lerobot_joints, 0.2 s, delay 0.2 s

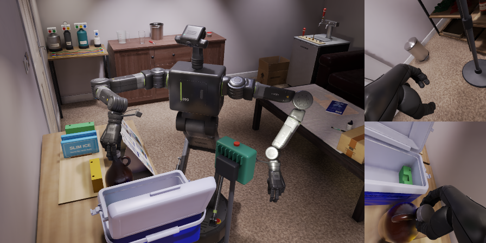R joints 93 46 -84 96 65 -71 47, 575 -205 1038, -1 0 -100, 99 10 -1, 30, tips 16 24 124, 24 69 126, 6 70 126, -10 43 56, -22 42 51. L joints 72 90 -136 111 -18 -35 124, 254 480 713, 0 0 -100, -94 -35 0, 40, tips 15 -19 125, 24 -74 125, 7 -75 125, -10 -40 66, -22 -39 59. Torso joints 311. Base. Camera 1522 404 1817, -83 -27 -49, -31 95 0
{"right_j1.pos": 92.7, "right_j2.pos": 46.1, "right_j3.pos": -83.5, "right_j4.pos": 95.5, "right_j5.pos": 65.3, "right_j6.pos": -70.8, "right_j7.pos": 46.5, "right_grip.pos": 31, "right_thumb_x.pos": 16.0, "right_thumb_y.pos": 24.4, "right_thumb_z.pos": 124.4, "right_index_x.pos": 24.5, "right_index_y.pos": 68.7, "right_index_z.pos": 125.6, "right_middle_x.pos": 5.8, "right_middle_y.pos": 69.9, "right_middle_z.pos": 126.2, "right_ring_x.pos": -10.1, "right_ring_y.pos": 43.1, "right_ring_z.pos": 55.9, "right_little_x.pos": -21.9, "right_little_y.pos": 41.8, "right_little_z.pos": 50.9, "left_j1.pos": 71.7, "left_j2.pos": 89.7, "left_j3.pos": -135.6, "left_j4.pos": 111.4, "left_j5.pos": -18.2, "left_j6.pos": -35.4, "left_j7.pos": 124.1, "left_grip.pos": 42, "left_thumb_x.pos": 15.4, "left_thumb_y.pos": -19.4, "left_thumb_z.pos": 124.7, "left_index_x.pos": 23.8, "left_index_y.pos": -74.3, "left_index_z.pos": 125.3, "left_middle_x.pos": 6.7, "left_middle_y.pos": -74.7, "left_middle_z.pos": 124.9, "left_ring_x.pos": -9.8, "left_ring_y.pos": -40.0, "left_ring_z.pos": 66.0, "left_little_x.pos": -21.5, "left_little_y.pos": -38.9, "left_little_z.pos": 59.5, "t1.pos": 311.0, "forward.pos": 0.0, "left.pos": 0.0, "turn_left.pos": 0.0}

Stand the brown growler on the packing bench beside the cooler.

{"right_j1.pos": 93.6, "right_j2.pos": 43.9, "right_j3.pos": -83.3, "right_j4.pos": 106.0, "right_j5.pos": 62.4, "right_j6.pos": -76.8, "right_j7.pos": 58.1, "right_grip.pos": 15, "right_thumb_x.pos": 18.0, "right_thumb_y.pos": 53.7, "right_thumb_z.pos": 113.4, "right_index_x.pos": 22.2, "right_index_y.pos": 52.9, "right_index_z.pos": 120.8, "right_middle_x.pos": 5.6, "right_middle_y.pos": 54.7, "right_middle_z.pos": 120.1, "right_ring_x.pos": -10.3, "right_ring_y.pos": 42.5, "right_ring_z.pos": 56.1, "right_little_x.pos": -21.5, "right_little_y.pos": 41.8, "right_little_z.pos": 50.9, "left_j1.pos": 71.8, "left_j2.pos": 89.9, "left_j3.pos": -135.5, "left_j4.pos": 111.5, "left_j5.pos": -18.3, "left_j6.pos": -35.3, "left_j7.pos": 124.0, "left_grip.pos": 42, "left_thumb_x.pos": 15.4, "left_thumb_y.pos": -19.5, "left_thumb_z.pos": 124.8, "left_index_x.pos": 24.0, "left_index_y.pos": -74.9, "left_index_z.pos": 125.4, "left_middle_x.pos": 5.9, "left_middle_y.pos": -74.8, "left_middle_z.pos": 124.7, "left_ring_x.pos": -9.9, "left_ring_y.pos": -40.0, "left_ring_z.pos": 65.9, "left_little_x.pos": -21.3, "left_little_y.pos": -38.8, "left_little_z.pos": 59.5, "t1.pos": 310.1, "forward.pos": 0.0, "left.pos": 0.0, "turn_left.pos": 0.0}
